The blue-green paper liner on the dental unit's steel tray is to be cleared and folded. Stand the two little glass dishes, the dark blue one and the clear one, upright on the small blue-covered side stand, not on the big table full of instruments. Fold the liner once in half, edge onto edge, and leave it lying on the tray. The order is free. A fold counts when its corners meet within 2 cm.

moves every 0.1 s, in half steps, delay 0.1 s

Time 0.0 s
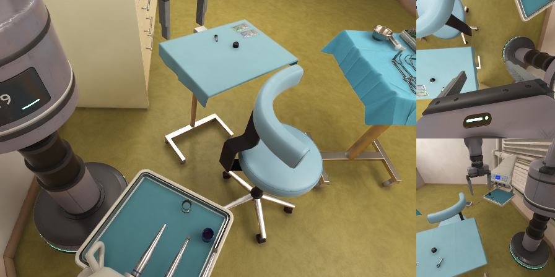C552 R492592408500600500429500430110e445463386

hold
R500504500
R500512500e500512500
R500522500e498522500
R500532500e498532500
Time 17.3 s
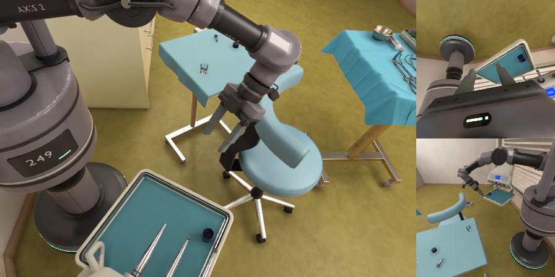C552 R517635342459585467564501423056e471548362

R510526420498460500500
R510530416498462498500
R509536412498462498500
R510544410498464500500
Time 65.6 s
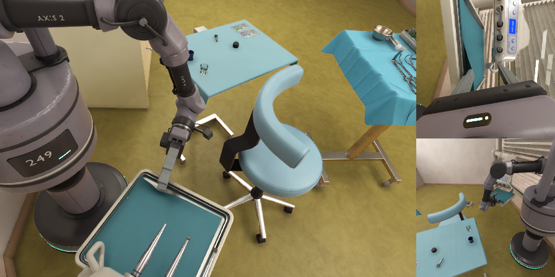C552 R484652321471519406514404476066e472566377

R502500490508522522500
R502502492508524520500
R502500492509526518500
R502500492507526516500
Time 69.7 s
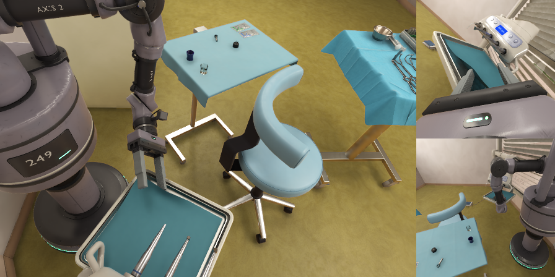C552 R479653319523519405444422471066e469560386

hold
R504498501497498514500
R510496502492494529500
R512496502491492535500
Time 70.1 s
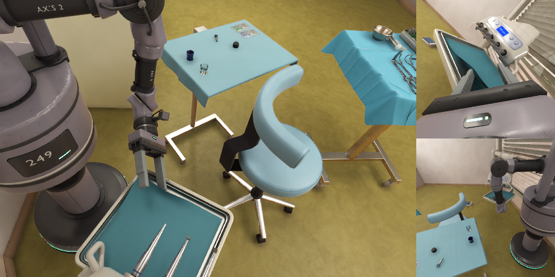C552 R480652319523519405454416472066e469560386

R513500505491494535500
R513500505491494533500
R513500505493496533500
R513500505493496533500
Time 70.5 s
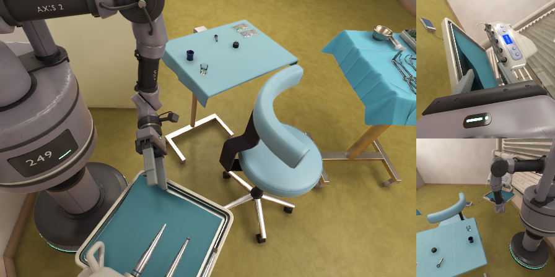C552 R483652320522519404479405476066e469560386

R513502505493498533500
R510502502493502533500
R510502502494506529500
R508502500497512526500
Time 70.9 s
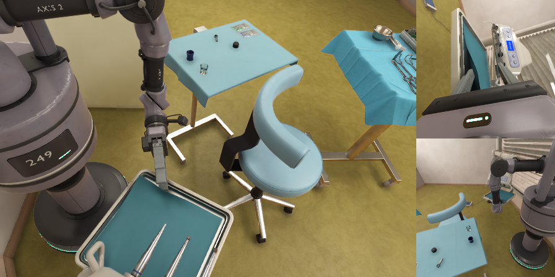C552 R485653321516519403503402481066e469560385

R506500499498514522500
R504500501498510512500
R500500500
R500500500500500500500
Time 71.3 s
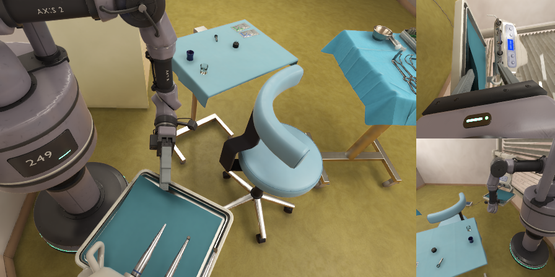C552 R486653321507519402512402482066e469561384

hold
R500500500
R500500500500504500500
R500500498500516498500
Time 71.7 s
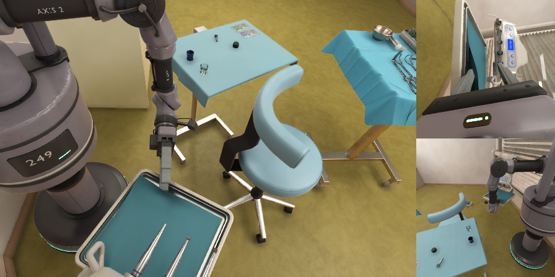C552 R486653321506519402512402482066e470561384

R498500498499528496500
R498500498499534496500
R498500500499534494500
R498500500499534494500
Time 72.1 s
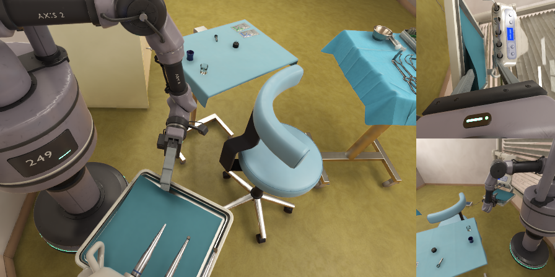C552 R486653321483519403504402481066e471565380

R498502500499534496500
R496502501497536493500
R494502501496532491500
R496500499497516493500
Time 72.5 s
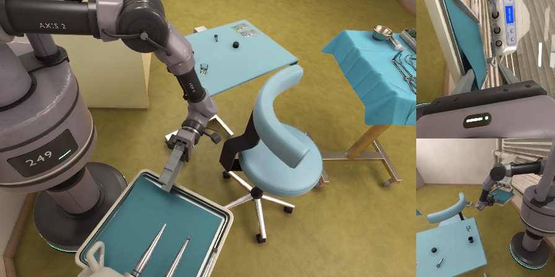C552 R485653321459519411493402483066e472572375

hold
R500500500
R502500500500500500500
R500500500
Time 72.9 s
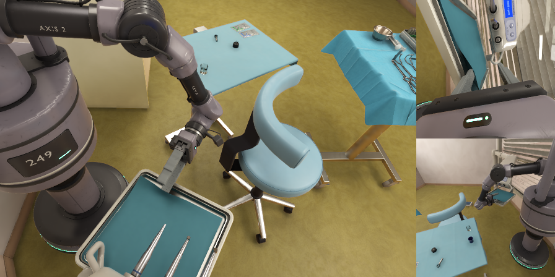C552 R485653321458519411492402483066e472572374

R498500500499502496500
R494498499491504484500
R490496498485506473500
R490498500486508469500
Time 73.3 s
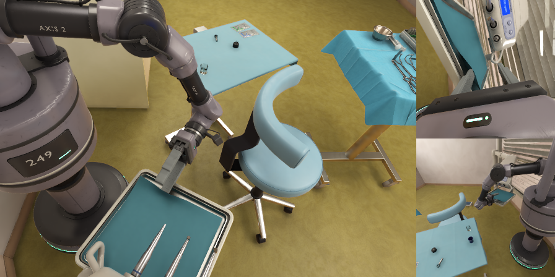C552 R483653321457518411480403489066e472571374

R490498500486506469500
R490498498484504468500
R490500498486502469500
R490502498487496471500
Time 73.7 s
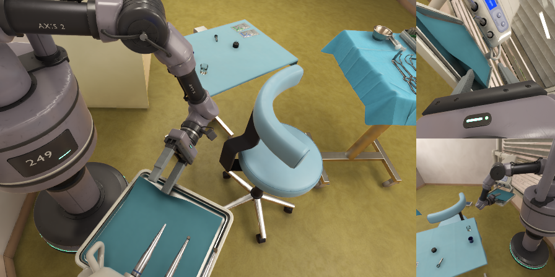C552 R481652320459519411456410501066e472569375

R491502496489488473500
R493500495491482476500
R495500493494476480500
R497500493497470485500
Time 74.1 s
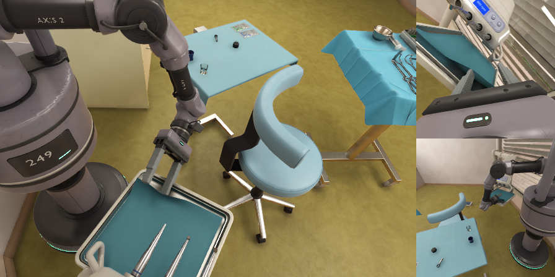C552 R480653319475518405440420500066e471565378

R499500494498466489500
R501500496499466496500
R504500499500466500500
R504500499502464500500
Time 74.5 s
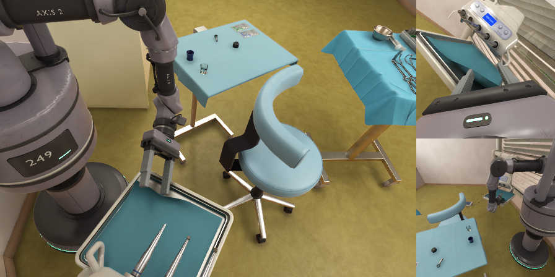C552 R480653318502518402439423484066e470561383

R505500497500464500500
R507500497500464502500
R506500499499468506500
R508500500495480517500
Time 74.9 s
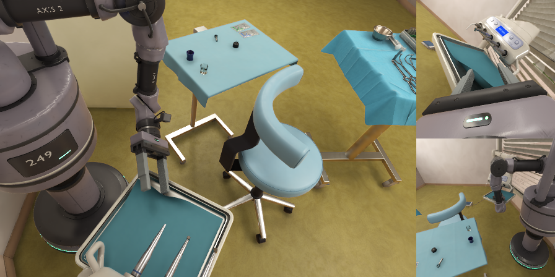C552 R481653318528519406447422469066e469560384

R510498500490490529500
R510498502489492533500
R510498502489494533500
R510500502489494533500
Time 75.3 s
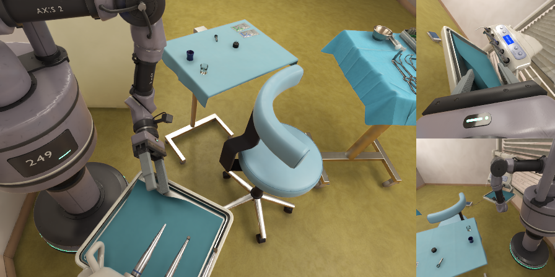C552 R483652318530519406469409472066e470560384

R510500502491496535500
R510500502491498535500
R510502502489498533500
R508504502492504531500
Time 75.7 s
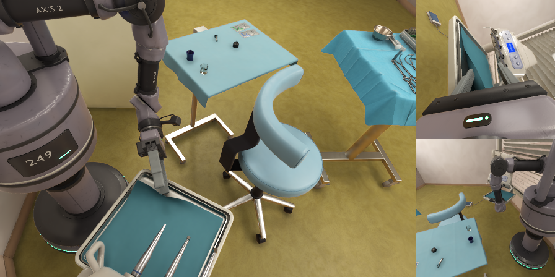C552 R486653318527519406495402479066e470560384

R506502499494510529500
R507500497495518526500
R505498495496524520500
R503498495497528514500
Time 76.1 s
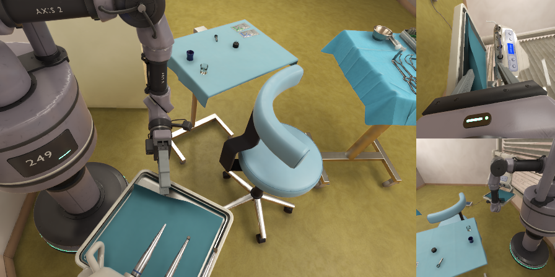C552 R487653318511519402512402482066e470561382

R499498494498532508500
R497500493501536504500
R497502495500536500500
R495500495499536496500
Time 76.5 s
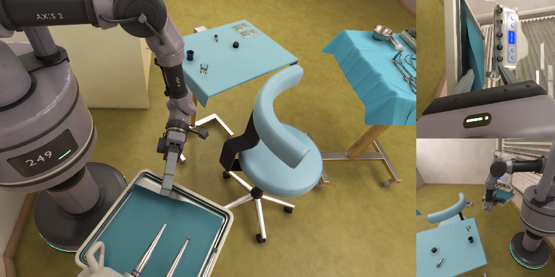C552 R487653317484519403510403479066e472565377

R493500495498536491500
R493502495496536489500
R495502497496532489500
R496500497497518493500
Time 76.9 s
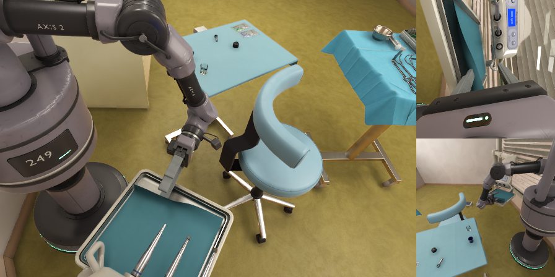C552 R485653316459519411498402480066e473571371

hold
R500500500
hold
hold
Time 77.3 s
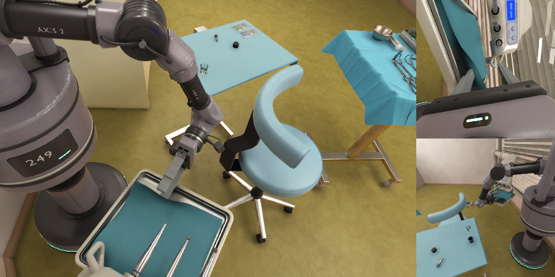C552 R485653316458519411496402481066e473572371

hold
hold
R500500498512502492500
R498502498524502484500
R496502499526504481500
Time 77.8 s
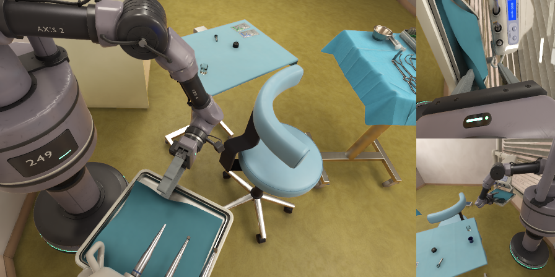C552 R485653315458526413492403475066e473565369

R496502501527504479481
R498502498530502482500
R499502496530502483462
R500508502523502488500
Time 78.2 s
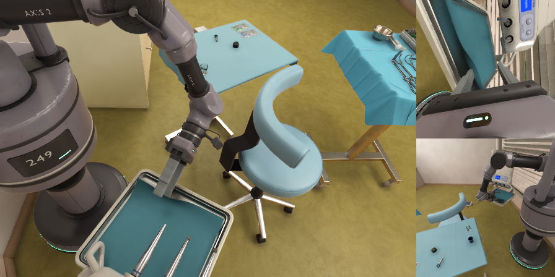C552 R484653315462549422479413456066e471549365

R504514509516500493460
R506516511509500498471
R504516511502500498480
R506516511
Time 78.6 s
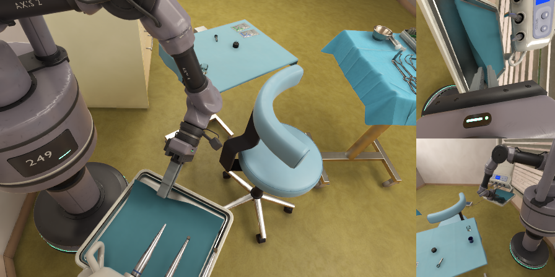C552 R485657317465558427475419447002e471547364

R506516509
R505514507
R503510507
R501506504
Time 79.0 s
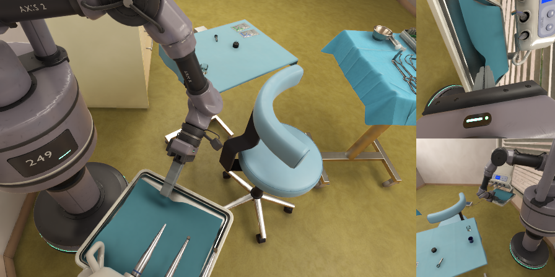C552 R486660319465558427474419448002e471551366

hold
hold
hold
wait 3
R504478503
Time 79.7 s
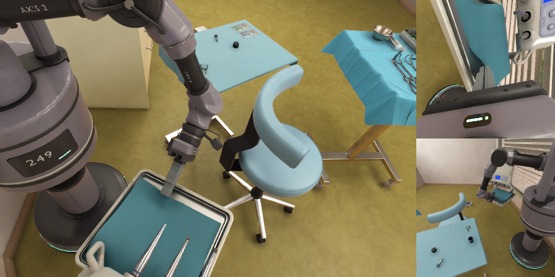C552 R486660319465558427474419447002e471551366

R507458505
R509454514
R513462525
R520482534497502504500
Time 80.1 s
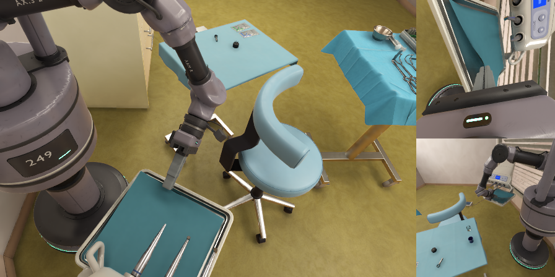C552 R488651322465559427474419447002e469544368

R520500541495502503500
R520512541491500504500
R519520536489500506500
R518530532489500506500
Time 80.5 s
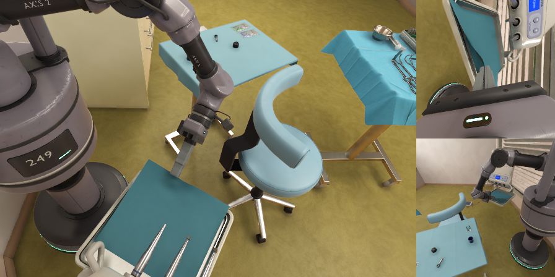C552 R493653331462553424477415453002e471554374

R515538527489498506500
R510544520487498506500
R507544516487498506500
R505528507491500502500
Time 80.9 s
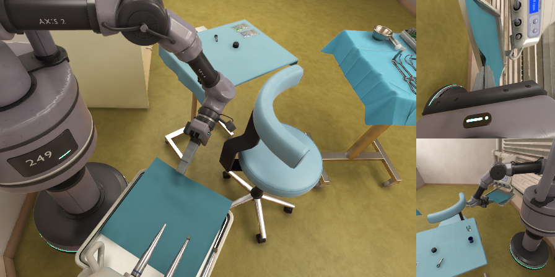C552 R495662337460543419481410461002e471573379

R502510500
hold
hold
hold
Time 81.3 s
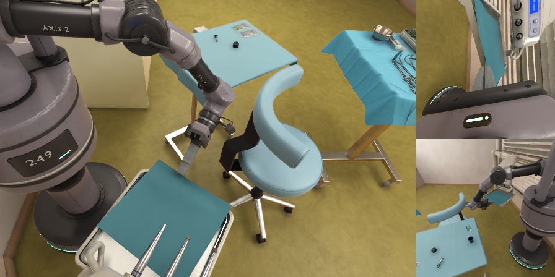C552 R496663337460542419481409462002e471575380

R501498504503496495500
R500498508506492489500
R500498510511490494500
R502498509512486502500
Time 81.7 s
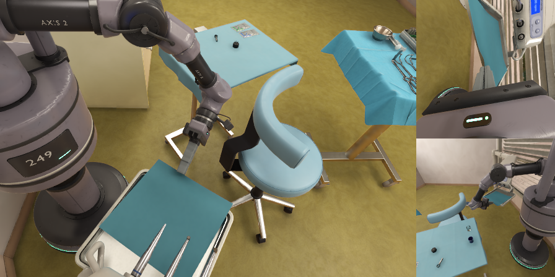C552 R496663338467548419479412457002e471568381

R503500507510486502500
R501502506509490498500
R501500504
hold
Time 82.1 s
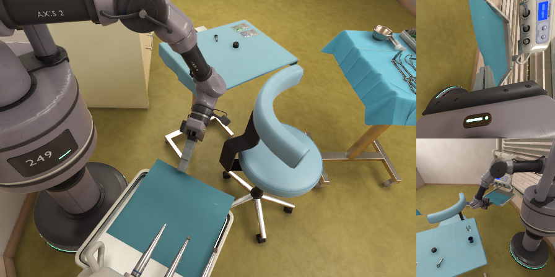C552 R496663339473552419483415451002e470562382

R500500502502500500500
hold
R500500500
R502500500500500500518
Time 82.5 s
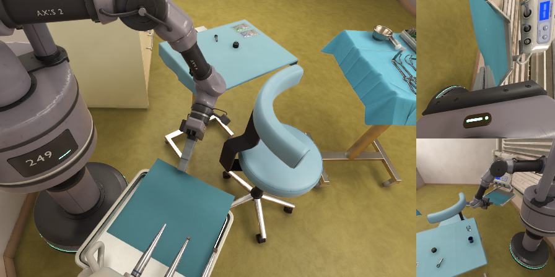C552 R496663340473553420483415450002e470562382

R500500500
hold
R500502500
hold
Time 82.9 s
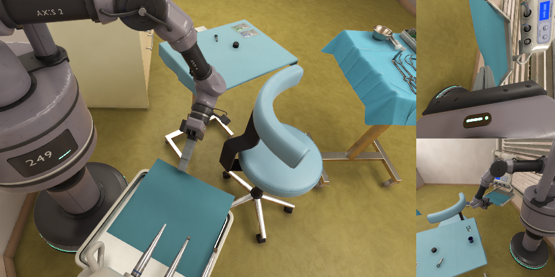C552 R496663340473553420483415450016e470562382

hold
R500498498500500500520
R499494494498502502500
R496492491496506501500
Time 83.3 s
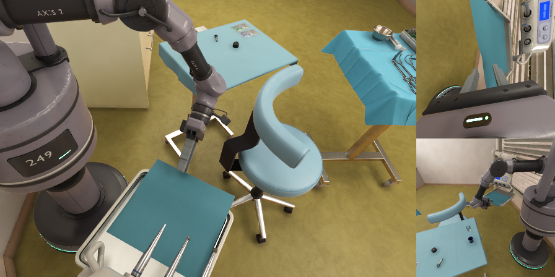C552 R496663339472552419483415451040e470562382

R496494489493510503500
R498498489491512504500
R498506487489512504500
R498512487489512504500
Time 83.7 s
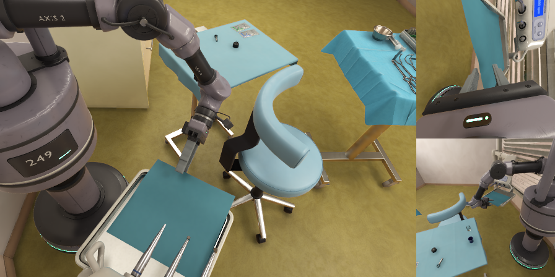C552 R495662337464547419481411457040e471569380

R500510492493508503500
hold
R498500500
hold
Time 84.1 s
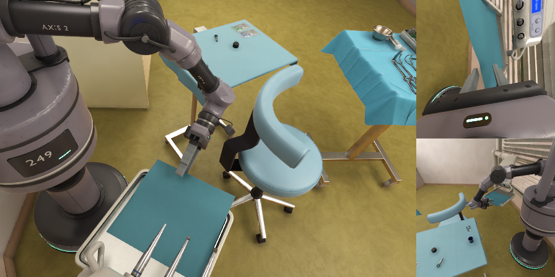C552 R495664336461544419481410461040e471573379

R500498498500500502509
R505496483495500503500
R512494468489500504520
R514488460486500507500
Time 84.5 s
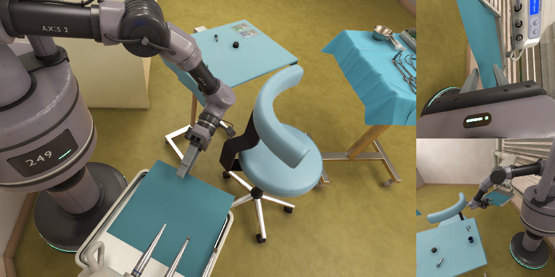C552 R497663332459540418482408464059e472577377

R514482462484498507505
R509474475484498507500
R502466490484500507500
R499460496484500507500
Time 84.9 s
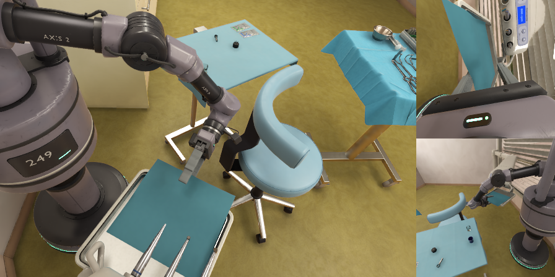C552 R498657326458528414488404475064e471582375

R498460491487498506500
R491474482491500504500
R485490473495500503503
R482498466
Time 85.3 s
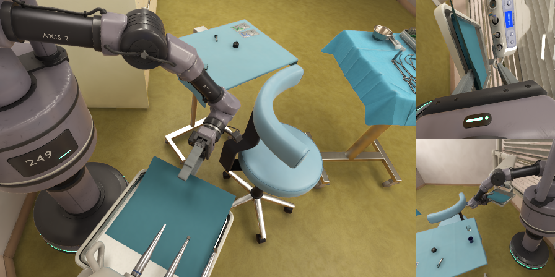C552 R497651322457521412491402481064e472579373

R481500464
R481502464
R483500464500500500503
R483500464
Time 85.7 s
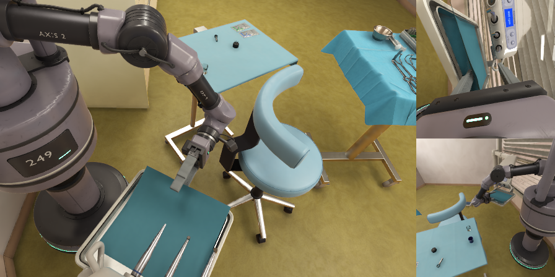C552 R493651314457521412491402481067e473574369

R484502468
R489500482
R497500495
hold
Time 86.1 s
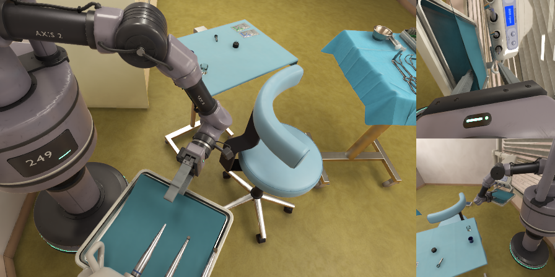C552 R490652309457521412491402481067e473573366

hold
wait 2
R494500489
R489500475
R487500471
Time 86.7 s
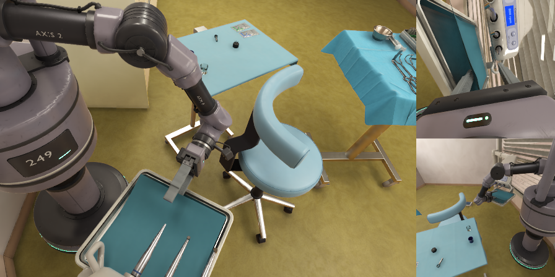C552 R489652308457521412491402481067e474572364

R487500473
R487498473
R485498473
R487500473
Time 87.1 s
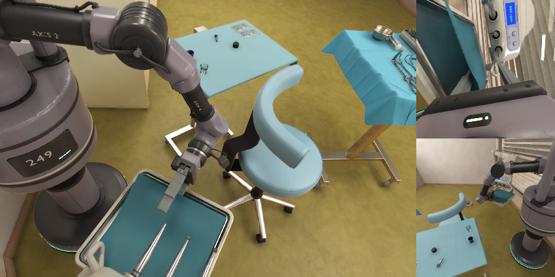C552 R486652301457521412491402481067e474569360

R489500475
R493500484
hold
hold
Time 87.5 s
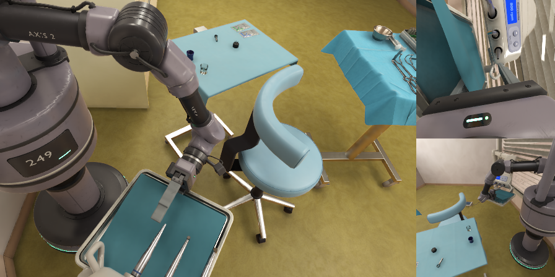C552 R484652297457521412491402481067e474568358

hold
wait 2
R500500500500500500481
hold
hold
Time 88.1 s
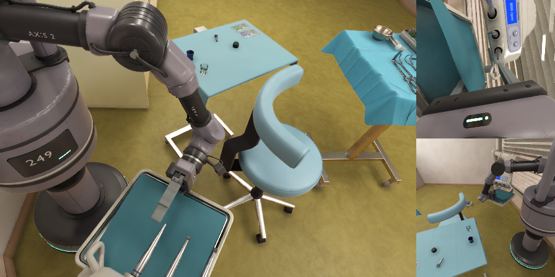C552 R484652297457521412491402481067e474568358

hold
R500500500500500500478
R500504502502500498500
R501512504505500497482
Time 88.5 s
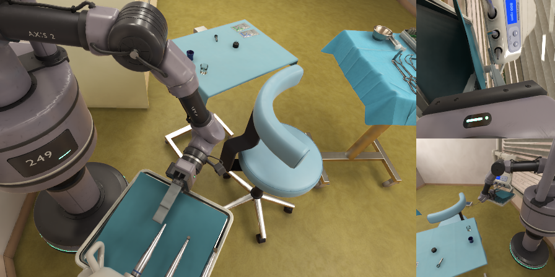C552 R484652297457521412491402481029e474568358

R503514505509500496500
R501514504511500494489
R501514504513500494500
R503514505516500493500
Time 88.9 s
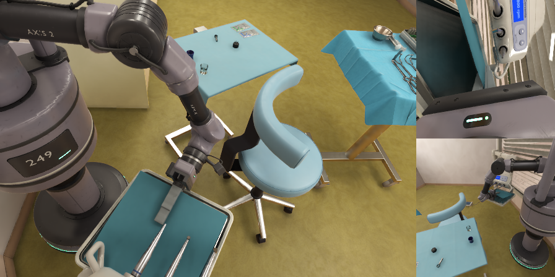C552 R485655298458530414487405473002e474566358

R505512507516500493500
R503508507514500493500
R509498518518500489500
R519486538527500487500
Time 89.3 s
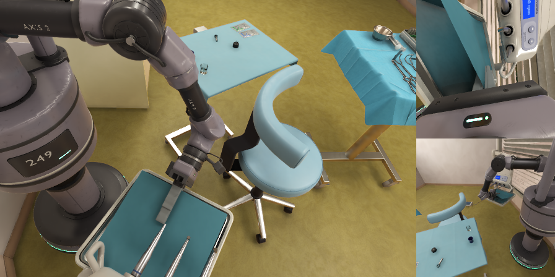C552 R486657301461543418481410462002e473558357

R523476547531502486500
R522470545534502484500
R520462541534502484500
R519452538534502484500
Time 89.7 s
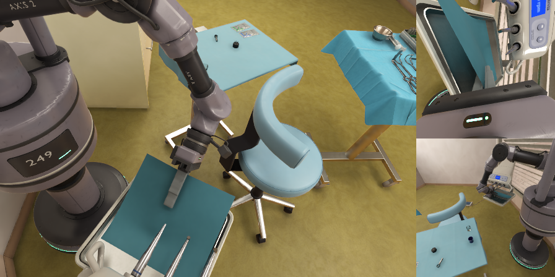C552 R491650311467565431471424442002e468540358

R516450532534500484500
R512452523531500486500
R507456516533502486500
R506460511533502486500
